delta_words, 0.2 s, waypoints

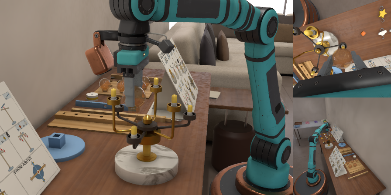R -26 271 795, 1 100 0, -24 1 -97, 57. Base. Camera 537, 1 32 95, 100 -2 0

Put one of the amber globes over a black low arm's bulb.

R right 1 down 24 near 5 tipaway 0 close 4 B500500500
